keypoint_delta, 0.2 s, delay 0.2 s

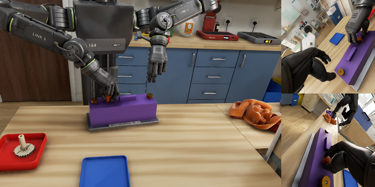R -92 375 664, 4 100 -1, 99 -4 -9, 15, tips 9 25 104, 20 52 104, 4 54 105, -9 36 47, -18 35 43. L 64 303 709, 0 100 0, 7 0 100, 35, tips 13 -16 104, 20 -63 105, 5 -64 105, -9 -34 56, -18 -32 50. Base. Camera 481, 3 47 88, 100 -7 0

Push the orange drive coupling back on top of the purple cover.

R504479498478498503502501501t501494500i500508500m500507500r500500502l500499502 L500500500500500504499500495t500500500i500500500m500500500r500500500l500500499 B500500500
